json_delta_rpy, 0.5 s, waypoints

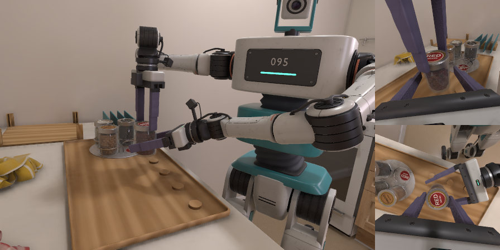R 346 -325 163, 0 0 -100, 23 97 0, 72. L 351 -335 97, 32 -88 -34, -94 -34 0, 104. Base. Camera 854 227 348, -77 -59 -24, -62 79 6

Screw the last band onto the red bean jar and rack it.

{"right": {"position": {"x": -13.4, "y": -27.4, "z": 1.8}, "rotation": {"roll": 0.1, "pitch": 0.0, "yaw": -5.8}, "grip": 0.49}, "left": {"position": {"x": -28.4, "y": 77.7, "z": 1.7}, "rotation": {"roll": 0.1, "pitch": 0.0, "yaw": -0.1}}, "base": {"forward": -0.1, "left": 0.1, "turn_left": 0.0}}
